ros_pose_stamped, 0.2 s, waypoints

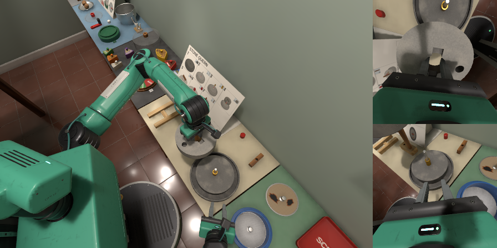R 481 -127 140, 39 68 -62, 87 -50 0, 33. L 495 141 213, -1 0 -100, -94 -34 0, 28. Base. Camera 393 -179 924, 10 48 -87, 94 -32 -7
right_pose: {position: {x: 0.4812, y: -0.1274, z: 0.1403}, orientation: {x: -0.778, y: -0.451, z: -0.378, w: 0.219}}
right_gripper: {position: 0.0327}
left_pose: {position: {x: 0.4947, y: 0.1413, z: 0.2126}, orientation: {x: 0.818, y: -0.575, z: -0.003, w: 0.000}}
left_gripper: {position: 0.0279}
base: {forward: 0.0000, left: 0.0000, turn_left: 0.000}

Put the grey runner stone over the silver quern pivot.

right_pose: {position: {x: 0.4807, y: -0.1280, z: 0.1405}, orientation: {x: -0.778, y: -0.451, z: -0.379, w: 0.219}}
left_pose: {position: {x: 0.5097, y: 0.0875, z: 0.2145}, orientation: {x: 0.805, y: -0.593, z: 0.001, w: 0.000}}
left_gripper: {position: 0.0502}
base: {forward: -0.0001, left: 0.0000, turn_left: 0.000}
